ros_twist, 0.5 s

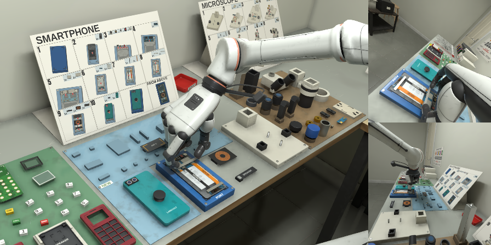R 447 383 44, 0 0 -100, -34 94 0, 34, tips 22 28 163, 22 104 165, 9 63 91, -14 60 81, -31 59 74. Base. Camera -299 764 740, 74 -36 -57, -36 -93 11

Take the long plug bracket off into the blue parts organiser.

twist: {linear: {x: 0.030, y: -0.020, z: 0.019}, angular: {x: 0.00, y: 0.00, z: 0.00}}
gripper: {position: 0.019}
thumb: {thumb_x: -0.002, thumb_y: -0.014, thumb_z: 0.004}
index: {index_x: -0.002, index_y: 0.012, index_z: 0.004}
middle: {middle_x: 0.000, middle_y: 0.001, middle_z: -0.003}
ring: {ring_x: 0.000, ring_y: 0.001, ring_z: -0.003}
little: {little_x: -0.002, little_y: 0.002, little_z: -0.004}
cmd_vel: {linear: {x: 0.000, y: 0.000}, angular: {z: 0.000}}
